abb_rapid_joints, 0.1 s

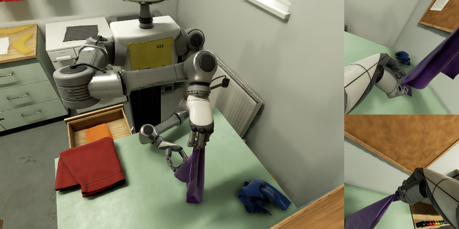R joints 102 38 -75 109 61 -107 105, 663 -27 1260, 17 -14 -98, 92 -34 21, 0, tips 18 46 135, 26 55 136, 8 55 137, -11 52 131. L joints 24 -2 -65 83 -52 -107 169, 571 -24 909, 92 -8 -38, -8 -100 0, 29, tips 15 -28 134, 24 -74 135, 7 -73 135, -11 -75 131. Torso joints 781. Base. Camera 913 -241 1748, -60 28 -75, 38 92 5
T_ROB_R: MoveAbsJ [101.5,38.1,-75.3,109.1,60.6,-107.3,105.2], vmax, fine, tool0;
T_ROB_R: g_MoveTo 0.0;
T_ROB_R: Set_thumb [17.7,45.6,134.5];
T_ROB_R: Set_index [26.2,55.4,136.1];
T_ROB_R: Set_middle [8.0,54.7,137.1];
T_ROB_R: Set_ring [-11.4,51.5,131.3];
T_ROB_L: MoveAbsJ [24.0,-1.7,-65.4,83.1,-52.0,-106.6,168.6], vmax, fine, tool0;
T_ROB_L: g_MoveTo 29.3;
T_ROB_L: Set_thumb [14.9,-27.8,133.8];
T_ROB_L: Set_index [24.5,-73.7,135.4];
T_ROB_L: Set_middle [6.5,-72.9,135.0];
T_ROB_L: Set_ring [-11.2,-75.3,130.8];
Set_torso [780.9];
Set_base [0.0,0.0,0.0];

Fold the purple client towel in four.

T_ROB_R: MoveAbsJ [101.5,38.1,-75.3,109.1,60.7,-107.3,105.2], vmax, fine, tool0;
T_ROB_R: g_MoveTo 0.3;
T_ROB_R: Set_thumb [23.7,87.9,109.5];
T_ROB_R: Set_index [17.8,28.0,122.0];
T_ROB_R: Set_middle [4.7,38.2,127.7];
T_ROB_L: g_MoveTo 23.4;
T_ROB_L: Set_thumb [14.8,-30.8,133.8];
T_ROB_L: Set_index [24.5,-68.7,135.4];
T_ROB_L: Set_middle [6.5,-68.9,135.0];
T_ROB_L: Set_ring [-11.2,-71.3,130.8];
Set_base [-0.1,0.0,0.0];
